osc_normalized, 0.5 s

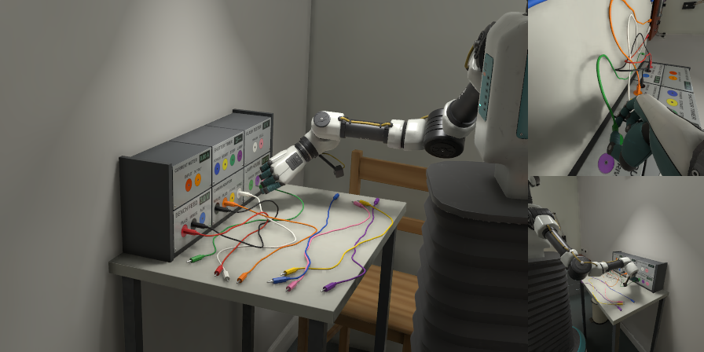R 533 -482 49, 74 -28 -61, 23 96 -16, 1, tips 17 35 106, 19 57 108, 6 45 64, -10 43 57, -22 42 51. Base. Camera 275 1207 621, 14 -94 -30, -99 -16 2

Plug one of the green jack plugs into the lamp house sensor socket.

[0.082, -0.015, 0.005, -0.017, -0.051, 0.019, 1.00, 0.000, 0.000, 0.000, 0.000, 0.000, 0.000, 0.000, 0.000, 0.000, 0.000, 0.000, 0.000, 0.000, 0.000, 0.000, 0.000, 0.000, 0.000]
